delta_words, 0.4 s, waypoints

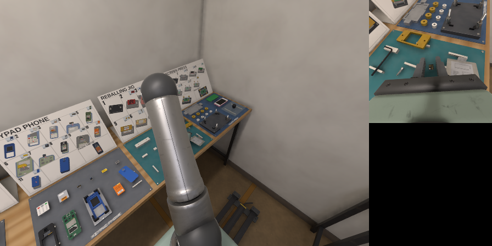R 10 672 665, 31 58 76, 92 0 -38, 25. Base. Camera 706, 0 67 75, 100 0 0

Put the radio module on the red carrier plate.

R left 1 down 18 away 1
